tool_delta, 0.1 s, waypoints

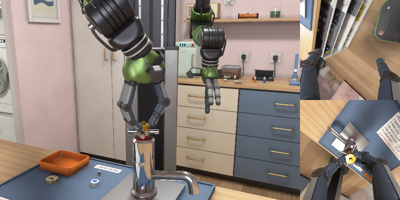R -12 187 604, 0 100 0, -92 0 -40, 18, tips 0 -18 146, 12 17 147, -12 17 147. L 214 253 1007, -2 90 -44, 3 44 90, 126, tips 0 75 145, 12 -74 147, -12 -74 147. Base. Camera 375, 0 22 97, 100 0 0

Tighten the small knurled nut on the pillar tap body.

R499501500500500565484t500514495i500489496m500489496 L501500500 B500500500
